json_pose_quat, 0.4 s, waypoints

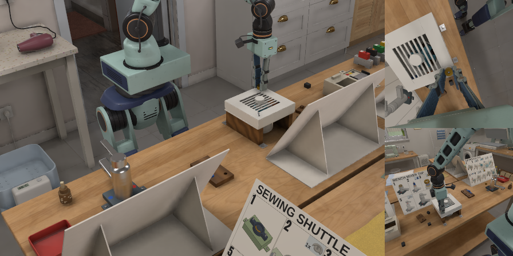R 358 281 126, -1 0 -100, -99 12 1, 22. Base. Camera 1465 -778 921, -70 48 -54, 59 81 -5
{"arm": {"position": [0.358, 0.281, 0.126], "rotation": [0.002, 0.664, -0.747, -0.001], "gripper": 0.022}, "base": [0.000, 0.000, 0.000]}

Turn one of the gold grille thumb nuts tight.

{"arm": {"rotation": [0.003, 0.633, -0.774, 0.000], "gripper": 0.032}}
